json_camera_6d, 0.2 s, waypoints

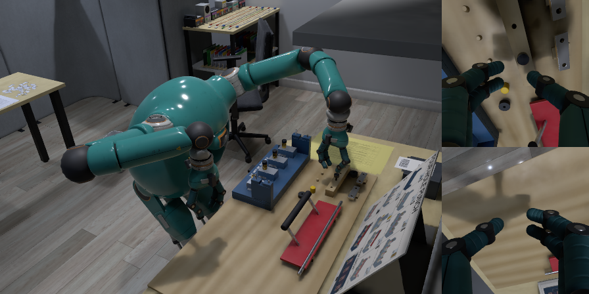R -39 172 1092, 6 85 52, 77 -37 52, 28, tips 0 -23 145, 12 22 146, -12 21 146. L 375 63 1309, 6 85 52, 59 38 -71, 28, tips 0 23 145, 12 -22 147, -12 -22 147. Base. Camera 852, -7 -85 -52
{"right": {"position": [-0.039, 0.172, 1.092], "rotation": [-0.633, -0.365, 0.682, 0.771, -0.371, 0.517], "gripper": 0.028, "thumb": [0.000, -0.023, 0.145], "index": [0.012, 0.022, 0.146], "middle": [-0.012, 0.021, 0.146]}, "left": {"position": [0.375, 0.063, 1.309], "rotation": [0.804, -0.350, 0.481, 0.592, 0.384, -0.709], "gripper": 0.028, "thumb": [0.000, 0.023, 0.145], "index": [0.012, -0.022, 0.147], "middle": [-0.012, -0.022, 0.147]}, "base": [0.000, 0.000, 0.000]}

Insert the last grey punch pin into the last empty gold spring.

{"right": {"position": [-0.039, 0.172, 1.092], "rotation": [-0.633, -0.366, 0.682, 0.771, -0.371, 0.517], "gripper": 0.028, "thumb": [0.000, -0.023, 0.145], "index": [0.012, 0.022, 0.146], "middle": [-0.012, 0.022, 0.146]}, "left": {"position": [0.393, 0.067, 1.307], "rotation": [0.793, -0.364, 0.488, 0.604, 0.373, -0.704], "gripper": 0.028, "thumb": [0.000, 0.023, 0.145], "index": [0.012, -0.022, 0.147], "middle": [-0.012, -0.022, 0.146]}, "base": [0.000, 0.000, 0.000]}
